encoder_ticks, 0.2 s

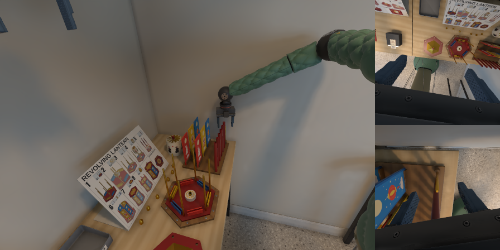R joints 81 91 -108 94 87 -63 75, 553 -797 159, 0 -1 -100, -95 -32 0, 74. L joints 120 20 -94 89 -62 97 -110, 738 -65 746, 0 0 -100, 0 -100 0, 110. Torso joints 870. Base. Camera 350 162 710, 39 -79 -48, -92 -39 -9
2971,3078,818,3118,3041,1334,2907,74,3415,2277,984,3057,1342,3153,791,110,870,0,0,2048

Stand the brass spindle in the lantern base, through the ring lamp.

2956,3069,811,3104,3046,1356,2907,74,3415,2278,984,3058,1342,3153,792,110,870,0,0,2048
